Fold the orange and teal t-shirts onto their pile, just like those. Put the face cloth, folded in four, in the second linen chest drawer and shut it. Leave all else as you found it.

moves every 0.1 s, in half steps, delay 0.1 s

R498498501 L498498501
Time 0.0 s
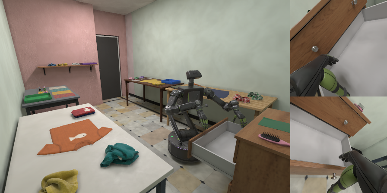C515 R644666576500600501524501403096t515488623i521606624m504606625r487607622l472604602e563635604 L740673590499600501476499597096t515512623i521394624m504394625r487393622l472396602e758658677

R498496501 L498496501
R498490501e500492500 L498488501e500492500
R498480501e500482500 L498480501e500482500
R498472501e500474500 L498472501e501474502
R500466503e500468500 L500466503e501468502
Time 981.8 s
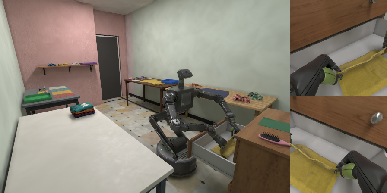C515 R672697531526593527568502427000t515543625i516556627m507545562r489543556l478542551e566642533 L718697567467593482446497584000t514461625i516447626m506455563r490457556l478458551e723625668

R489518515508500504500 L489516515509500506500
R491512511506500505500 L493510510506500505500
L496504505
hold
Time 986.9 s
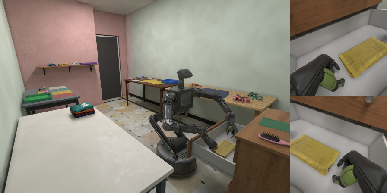C515 R653703536520590538571513430018t515524625i515570625m507543574r490540566l479539559e549641533 L722703586459591493456487589018t515476624i515430625m506456574r490460566l478461560e723622679

R502444486491490501500 L512442493499512491500
R505446489493490500500 L510446493500510493500
R505454489493490500500 L507452492500508493500
R502470493496494501500 L504470495
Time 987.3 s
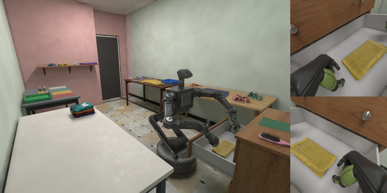C515 R653691532516593533576510436018t515524625i515570625m507543574r490540566l479539559e550634529 L726691585465594496463491592018t515476624i515430625m506456574r490460566l478461560e723618680

R499488498 L499488498499502498500
hold
L498498501
hold
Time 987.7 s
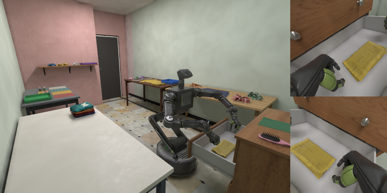C515 R653688531514594531578509438018t515524625i515570625m507543574r490540566l479539559e550632529 L726688584467594496465492593018t515476624i515430625m506456574r490460566l478461560e724617681

L497498500t500502500i500499500
R496494498499496498500 L494498495499508498500
R493490498496492498500 L490498490499516496500i500499500
R492486496494490499500 L489500488498522494500
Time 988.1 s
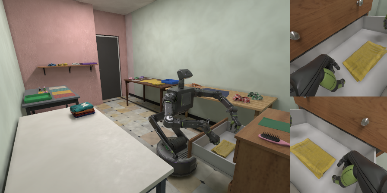C515 R653687531514594531578508438018t515524625i515570625m507543574r490540566l479539559e550632529 L726688584467594496467492594019t515477624i515429625m506456574r490460566l478461560e724617680

R491486494496488498500 L488500487497524492500
R491484494495488496500 L488502487497524492500
R491484494495488496500 L485504486497526492500
R491482494493486498500 L485504486497530492500
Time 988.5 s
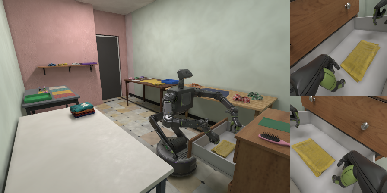C515 R651685530514595529583505445018t515524625i515570625m507543574r490540566l479539559e548630528 L724688581472596500483495598020t515478624i515429625m506456575r490460566l478461560e724619677

R488482494493486498500 L484506485496530491500
R488482494493484498500 L484506485496532491500
R488482494495484496500 L485508486496532491500
R488482494495484496500e488480497 L487510485496534491500e499508471
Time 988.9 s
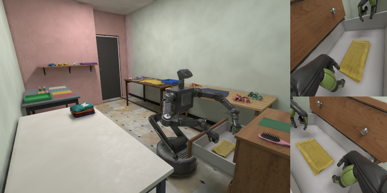C515 R649681528512596526589501454018t515524625i515570625m507543574r490540566l479539559e545628528 L721690578478598503506498600020t515478624i515429625m506456575r490460566l478461560e724622672

R488480494492482496500 L485512486496534491500
R487480492492482496500 L484510485496534491500
R488480494493482498500 L485514486497536490500
R488480494493484498500 L486514488496536488500
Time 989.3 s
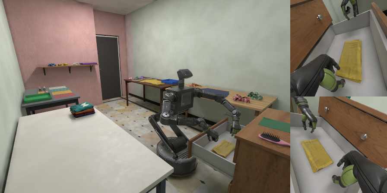C515 R647678527512597522594496466018t515524625i515570625m507543574r490540566l479539559e542624527 L718693575486599504530500595020t515478624i515429625m506456575r490460566l478461560e723624666

R487480492492484496500 L486514488495534489500
R487480492492482496500 L487514489495530494500
R488478494493482498500 L487516489496526495500
R488480494493484498500 L489518491498522497500
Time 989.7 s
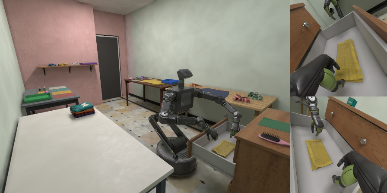C515 R644674525512598518597492479018t515524625i515570625m507543574r490540566l479539559e539622527 L716697572494600504553500585020t515478624i515429625m506456575r490460566l478461560e722627660

R488482494495484496500 L489520491498520497500
R488482494495484496500 L491520491498518497500
R489482495493484498500 L492520493498518497500
R489484495493486498500 L491522494498516497500
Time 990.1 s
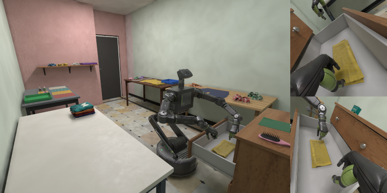C515 R642670523512598515599489491018t515524625i515570625m507543574r490540566l479539559e537621527 L714701570497600503566500575020t515478624i515429625m506456575r490460566l478461560e720631654

R489484495493486498500 L491522494498516497500
R490484497496488498500 L494520495498516497500
R490486497496488498500 L495518496499514498500
R492488496496490498500 L495518496499512498500
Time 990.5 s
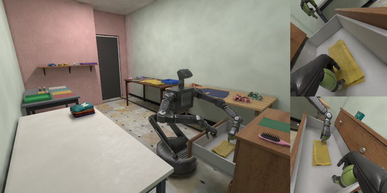C515 R640667522513598512599487502018t515524625i515570625m507543574r490540566l479539559e536620528 L712706568499600501575500566020t515478624i515429625m506456575r490460566l478461560e718634650

R493488498496492498500 L495516496499512498500
R496492498497494500500 L497508500
hold
hold
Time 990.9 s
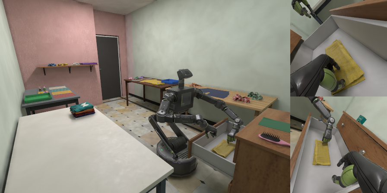C515 R639665521513599510599486508018t515524625i515570625m507543574r490540566l479539559e535619528 L712710568500600501580500560020t515478624i515429625m506456575r490460566l478461560e716636647

L500498500
hold
L498500501
L497508500
L499518498
L498522497
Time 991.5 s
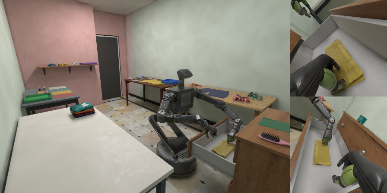C515 R639665521513599510599486509018t515524625i515570625m507543574r490540566l479539559e535619528 L711711568500600501580500560020t515478624i515429625m506456575r490460566l478461560e716636646

L499522498
L499516498
L500510500
hold
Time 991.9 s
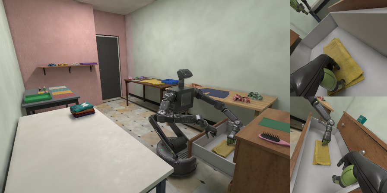C515 R639665521513599510599486509018t515524625i515570625m507543574r490540566l479539559e535619528 L711715567500600501580500560020t515478624i515430625m506456575r490460566l478461560e714639644

L500506503t499499500
Li499498500
Lt499498500
L500504503
Li499498501
Lt499498500
hold
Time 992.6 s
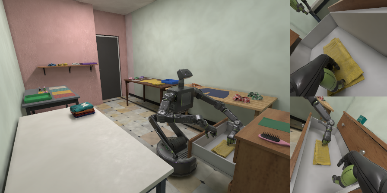C515 R639665521513599510599486509018t515524625i515570625m507543574r490540566l479539559e536620528 L711715567500600501580500560020t515478624i515430625m506456575r490460566l478461560e714639644

Lt499498500
Lt499498500i500497501
Lt500494500i500505500
Li500506500
Lt500494500i500507500
Lt500494500i500507500
Lt500494500i501508500
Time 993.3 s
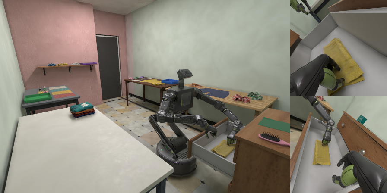C515 R639665521513599510599486509018t515524625i515570625m507543574r490540566l479539559e536620528 L711715566500600500580500560014t515474625i515433626m506456575r490460566l478461560e714639644

Lt500494499i501509499
Lt500494499i501509499
Lt500494499i501509499
Lt500495500i500505500
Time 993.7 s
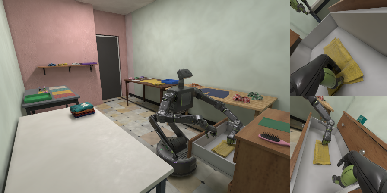C515 R639665521513599510599486509018t515524625i515570625m507543574r490540566l479539559e536620528 L711715566500600500580500560005t515469625i516441626m506456575r490460566l478461560e714639644

Lt500494500i500502499
Lt501490497i502513496m500500499
Lt502475490i505528488m500500497r500500497l501500498
Lt504464482i508538479
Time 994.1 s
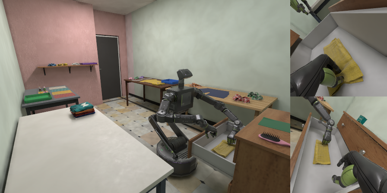C515 R639665521513599510599486509018t515524625i515570625m507543574r490540566l479539559e536620528 L711715566500600500580500560001t515466625i516443626m506456574r490460566l478461560e714639644

Lt505462480i509539476m500500497r500500497l501500497
Lm500500497r500500497
Lm500500497r500500497l501500497
L501508504t504462480m500500497r500500497
